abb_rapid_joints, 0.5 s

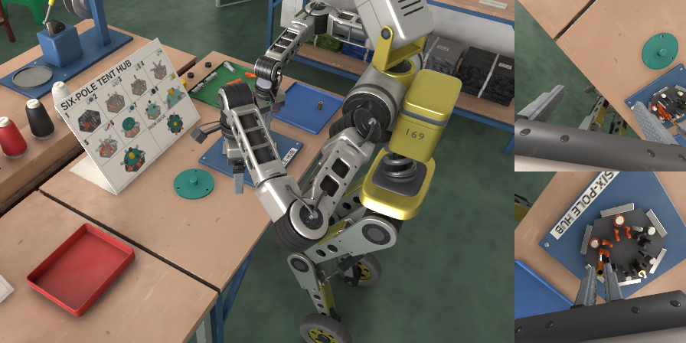R joints 89 8 -97 98 -92 83 -60, 369 40 95, 0 0 -100, 51 86 0, 13. L joints 124 95 -98 129 -75 112 -106, 271 377 240, 0 0 -100, 60 -80 0, 110. Torso joints 390. Base. Camera -110 1018 997, 32 -63 -71, -87 -48 4
T_ROB_R: MoveAbsJ [89.4,8.3,-97.0,97.8,-91.5,83.2,-59.6], vmax, fine, tool0;
T_ROB_R: g_MoveTo 12.8;
T_ROB_L: MoveAbsJ [124.3,95.0,-98.4,128.7,-75.4,111.7,-106.2], vmax, fine, tool0;
T_ROB_L: g_MoveTo 110.0;
Set_torso [390.0];
Set_base [0.0,0.0,0.0];

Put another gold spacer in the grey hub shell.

T_ROB_R: MoveAbsJ [86.4,7.9,-99.7,96.8,-94.9,80.3,-59.6], vmax, fine, tool0;
T_ROB_R: g_MoveTo 0.2;
